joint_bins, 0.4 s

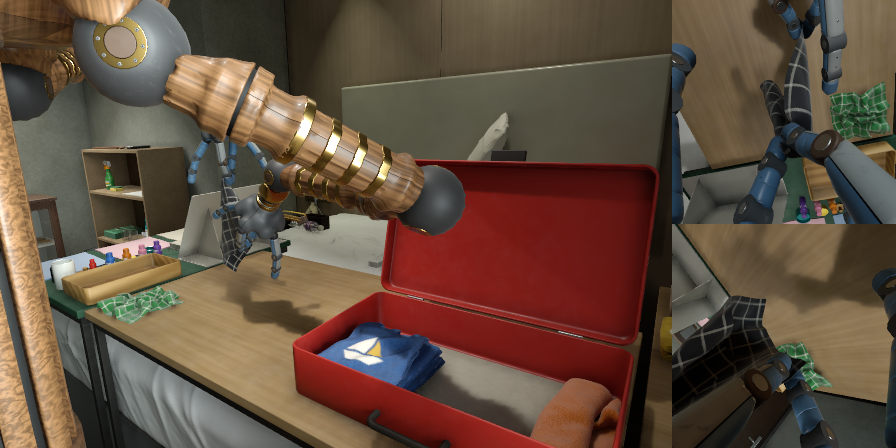R joints 39 62 -102 122 57 -50 -104, 518 146 191, 11 69 -71, -97 -7 -22, 0, tips 0 -3 181, 116 0 177, -2 11 184, -116 0 177. L joints 59 104 -91 123 101 -82 96, 566 252 361, 0 0 -100, -84 -54 0, 0, tips 0 11 182, 116 0 177, -1 -7 182, -115 0 177. Torso joints 397. Base. Camera -184 -768 502, 75 63 -23, 64 -77 -4

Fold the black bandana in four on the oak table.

124 145 134 130 147 110 125 0 128 128 128 128 128 128 128 128 128 128 128 128 127 130 123 128 128 134 163 0 128 128 128 128 128 128 128 128 128 128 128 128 128 128 128 128
